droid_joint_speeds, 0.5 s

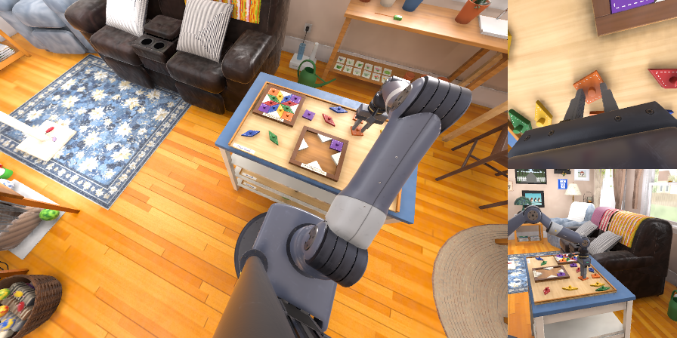R joints 6 65 50 0 65 -11, 665 -64 34, -1 -1 -100, -9 100 -1, 31. Torso joints 471. Base. Head 25 66. Camera -4 178 693, 37 17 -91, 42 -91 0

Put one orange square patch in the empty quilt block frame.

[0.00, -0.01, 0.02, 0.01, -0.02, -0.01, 1.00, 0.000, 0.000, 0.000, 0.000, 0.00, 0.00]
